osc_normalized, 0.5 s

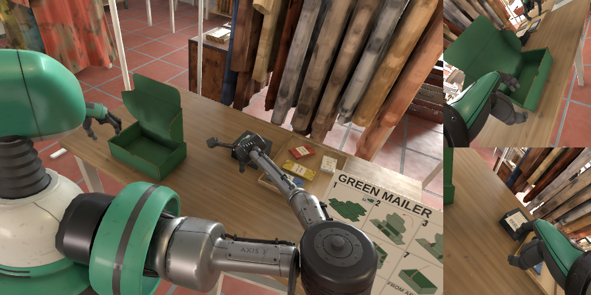R 478 -346 120, 14 -1 -99, 99 0 14, 40, tips 15 19 124, 24 74 125, 7 75 125, -10 40 66, -21 39 60. L 478 141 123, 7 -11 -99, -50 86 -13, 59, tips 14 -9 124, 24 -84 125, 6 -84 125, -9 -40 66, -22 -39 60. Base. Camera -135 -357 714, 74 11 -66, 21 -98 7

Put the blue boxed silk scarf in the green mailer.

[0.000, -0.002, -0.001, 0.000, 0.000, 0.000, 0.16, 0.000, 0.000, 0.000, 0.000, 0.000, 0.000, 0.000, 0.000, 0.000, 0.000, 0.000, 0.000, 0.000, 0.000, 0.000, -0.004, -0.001, 0.001, 0.000, 0.000, 0.000, -0.25, 0.000, 0.000, 0.000, 0.000, 0.000, 0.000, 0.000, 0.000, 0.000, 0.000, 0.000, 0.000, 0.000, 0.000, 0.000, 0.071, -0.317, 0.158]
